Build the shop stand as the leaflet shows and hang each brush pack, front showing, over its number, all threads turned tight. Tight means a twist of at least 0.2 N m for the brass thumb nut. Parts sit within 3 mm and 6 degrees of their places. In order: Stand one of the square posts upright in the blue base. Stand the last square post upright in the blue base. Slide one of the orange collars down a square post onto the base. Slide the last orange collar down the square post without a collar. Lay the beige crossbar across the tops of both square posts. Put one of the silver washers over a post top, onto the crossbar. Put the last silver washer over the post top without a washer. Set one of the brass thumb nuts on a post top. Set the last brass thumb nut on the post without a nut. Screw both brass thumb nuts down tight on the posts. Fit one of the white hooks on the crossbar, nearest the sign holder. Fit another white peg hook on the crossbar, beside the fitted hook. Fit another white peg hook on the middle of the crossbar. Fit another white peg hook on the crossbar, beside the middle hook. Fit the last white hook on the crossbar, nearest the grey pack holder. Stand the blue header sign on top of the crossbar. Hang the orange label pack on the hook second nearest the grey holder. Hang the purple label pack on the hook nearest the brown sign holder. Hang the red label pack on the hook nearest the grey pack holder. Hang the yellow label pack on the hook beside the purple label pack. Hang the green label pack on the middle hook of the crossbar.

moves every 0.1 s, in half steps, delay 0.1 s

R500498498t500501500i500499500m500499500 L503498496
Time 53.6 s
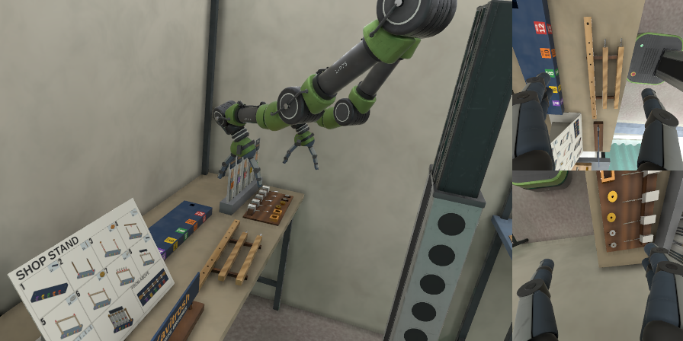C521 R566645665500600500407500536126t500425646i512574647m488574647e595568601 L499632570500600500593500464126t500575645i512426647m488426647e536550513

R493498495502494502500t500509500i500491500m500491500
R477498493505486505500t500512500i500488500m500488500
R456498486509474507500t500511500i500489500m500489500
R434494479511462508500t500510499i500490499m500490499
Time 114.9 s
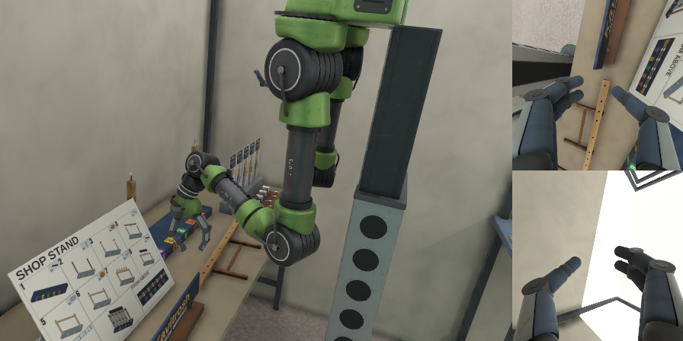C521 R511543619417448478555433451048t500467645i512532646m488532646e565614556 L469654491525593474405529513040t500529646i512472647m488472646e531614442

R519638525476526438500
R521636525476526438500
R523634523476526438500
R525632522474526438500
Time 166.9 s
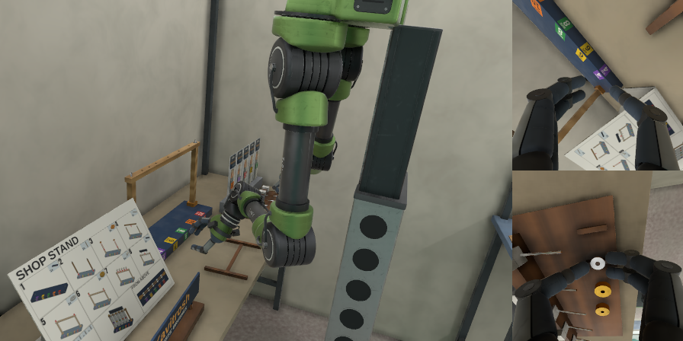C521 R554695672496600502593505464019t500481630i512518630m488517631e567608584 L467670525431563536510558419034t500526646i512475647m488475647e528614437

Rt500499499i500495500m500495500
Ri500495500m500495500
Rt500499500i500495500m500495500
Ri500495500m500495500
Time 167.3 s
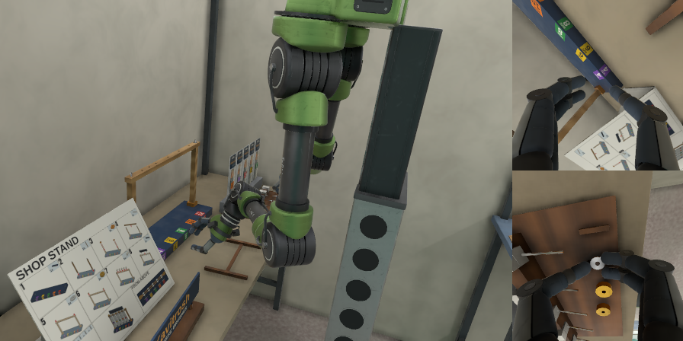C521 R554695672496600502593505464012t500482629i512512631m488511631e567608584 L467670525431563536510558419034t500526646i512475647m488475647e528614437

Ri500495500m500495500
Ri500495500m500496500
Rt500502499i500500499m500499499
Rt500504498i500499498m500499498
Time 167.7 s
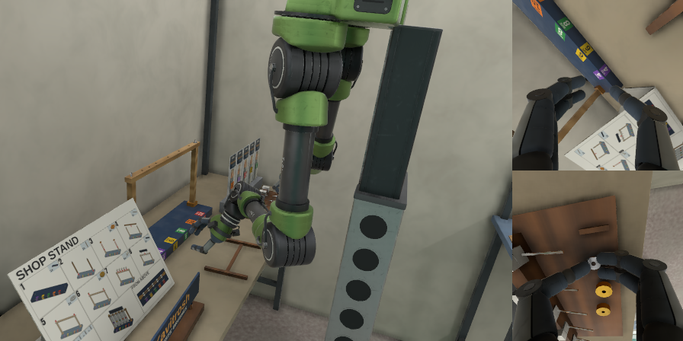C521 R554695672496600502593505464007t500482629i512507631m488506631e567608584 L467670525431563536510558419034t500526646i512475647m488475647e528614437

hold
Ri500498499
Rm500498499
R500496498
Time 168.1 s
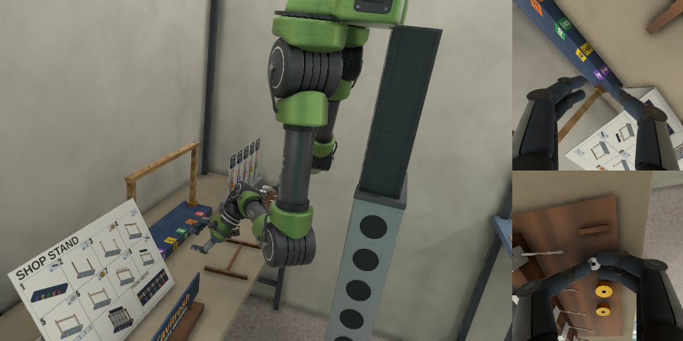C521 R554695672495600502593505464007t500483629i512507630m488507630e567608584 L467670525431563536510558419034t500526646i512475647m488475647e528614437

R500486498
R500474498
R502464498
R502464498
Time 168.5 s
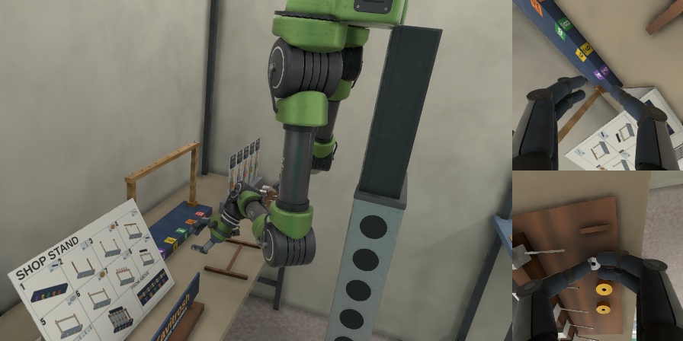C521 R554693672495600502593505464007t500483629i512507630m488507630e567609584 L467670525431563536510558419034t500526646i512475647m488475647e528614437

R502474498
hold
hold
hold
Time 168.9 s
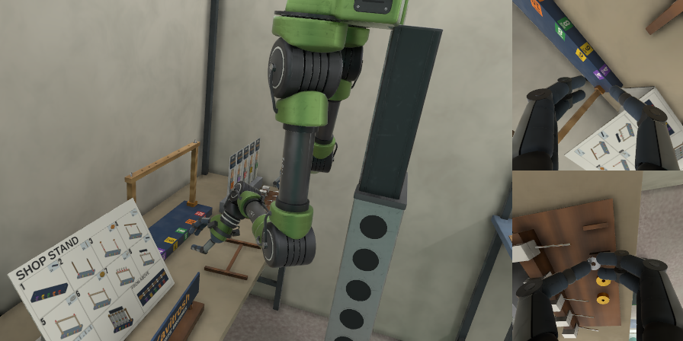C521 R554689672496600502593505464007t500483629i512507630m488507630e567609582 L467670525431563536510558419034t500526646i512475647m488475647e528614437

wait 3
R500498500
hold
hold
R500498498
hold
hold
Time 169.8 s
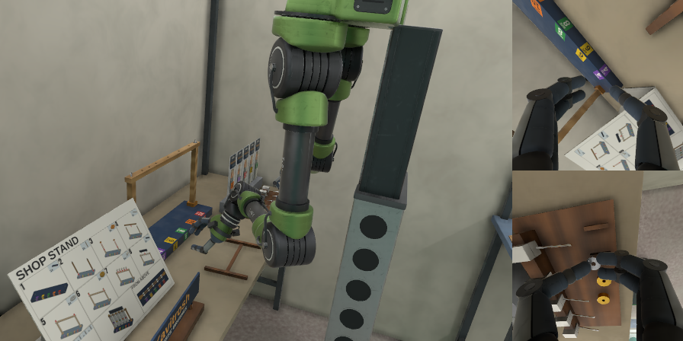C521 R554689672496600502593505464007t500483629i512507630m488507630e567609582 L467670525431563536510558419034t500526646i512475647m488475647e528614437

R490486486500494502500
R475472474500490502500
R456454456498482502500
R440442439498478502500
R426430423498474502500
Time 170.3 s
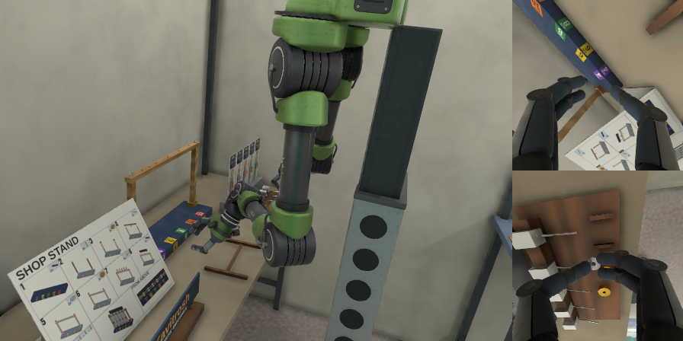C521 R551685669495600501595505468007t500483629i512507630m488507630e566610579 L467670525431563536510558419034t500526646i512475647m488475647e528614437

R417426412498470502500
R410428405498468500500
R407430402496468499500
R405434402496468499500
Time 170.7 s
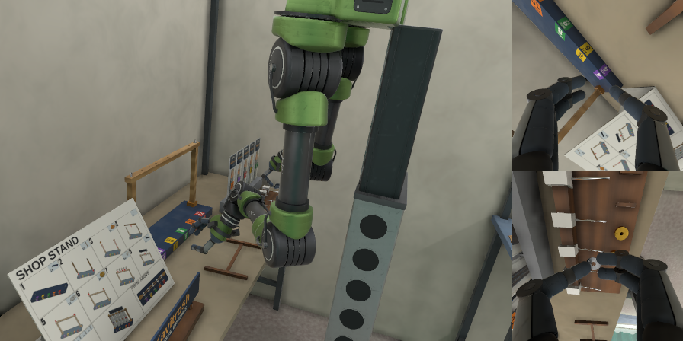C521 R537673655494600500599505485007t500483629i512507630m488507630e564613567 L467670525431563536511558419034t500526646i512475647m488475647e528614437

R405434402496466501500
R403436402498466502500
R403438400498466502500
R403438400498466502500
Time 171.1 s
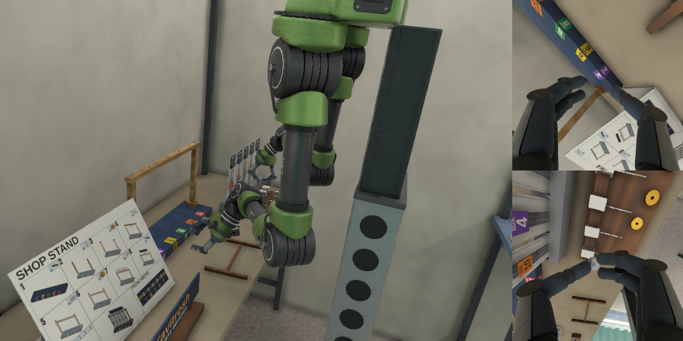C521 R520662639495600497600505504007t500483629i512507630m488507630e563614558 L467670525431563536510558419034t500526646i512475647m488475647e528614437

R403438398498466502500
R403440398498466502500
R403440398498466502500
R403442398498466502500
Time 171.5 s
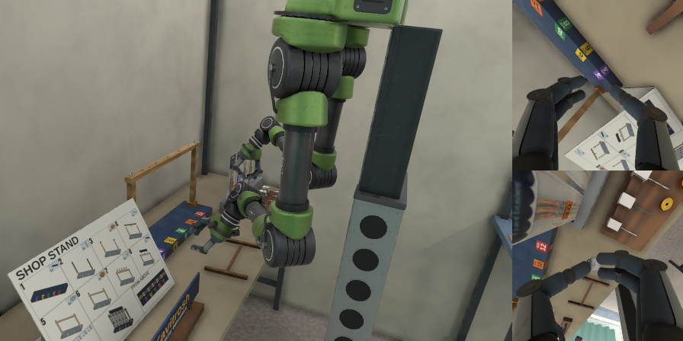C521 R504652622496600496597505524007t500483629i512507630m488507630e563614554 L467670525431563536511558419034t500526646i512475647m488475647e528614437

R403440398497466504500
R403442396496466501500
R403442396496466501500
R401442396498466502500
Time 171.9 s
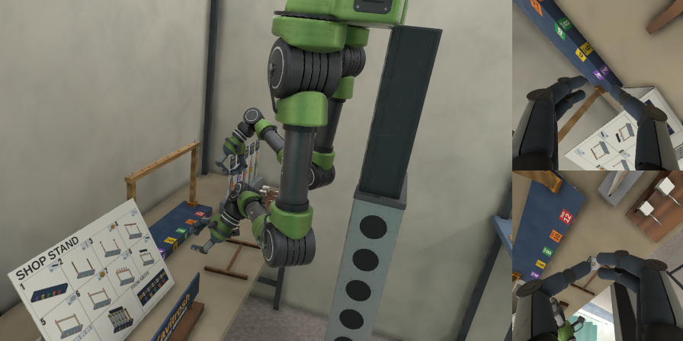C521 R487642604497600494590505543007t500483629i512507630m488507630e561614555 L467670525431563536511558419034t500526646i512475647m488475647e528614437

R401444396498466502500
R401444396498466502500
R404444394498466502500
R404446392500468502500
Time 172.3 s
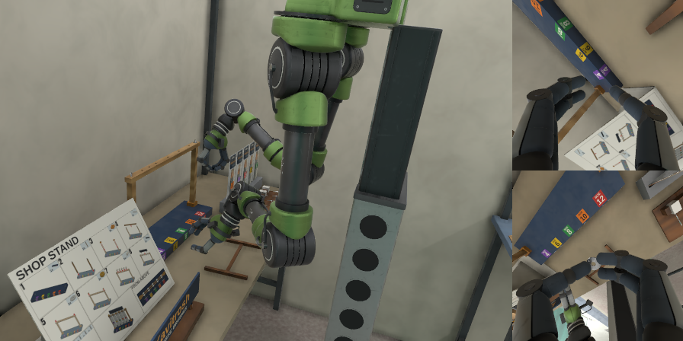C521 R471633587498600493580505560007t500483629i512507630m488507630e552613559 L467670525431563536511558419034t500526646i512475647m488475647e528614437

R404446392499468504500
R406448392499468504500
R406448390499468504500
R406450390500470502500
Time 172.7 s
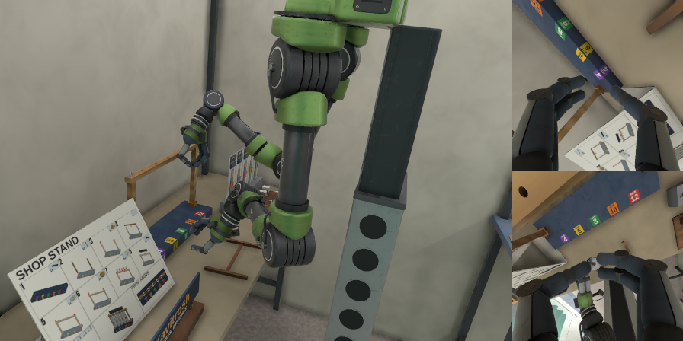C521 R454624568499600493567506574007t500483629i512507630m488507630e538610560 L467670525431563536511558419034t500526646i512475647m488475647e528614437

R404452390500470502500
R404454390502470502500
R406458390501470504500
R408462394501472504500
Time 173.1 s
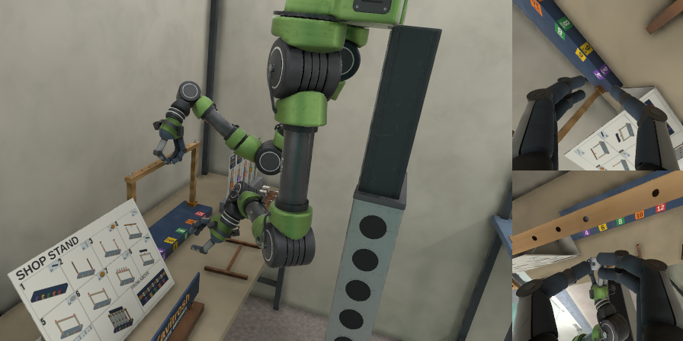C521 R437616550499600494552506585007t500483629i512507630m488507630e521604558 L467670525431563536511558419034t500526646i512475647m488475647e528614437

R412468403501474504500
R427474417502478502500
R442484435500484502500
R462502456500490502500
